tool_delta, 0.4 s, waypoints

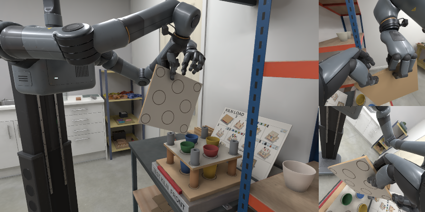R 45 40 736, 8 100 -2, -47 5 88, 5, tips 17 37 122, 25 59 124, 6 58 124, -13 42 57. L 121 18 780, -35 79 -51, -55 27 79, 36, tips 16 -21 123, 26 -73 125, 6 -73 125, -13 -41 66. Base. Camera 498, 0 21 98, 100 0 0

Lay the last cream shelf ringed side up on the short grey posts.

R501501496500500500495t504527487i499485494m500485492r500499500 L507501490500500500501t500500500i500499500m500500500r500500500 B500500500
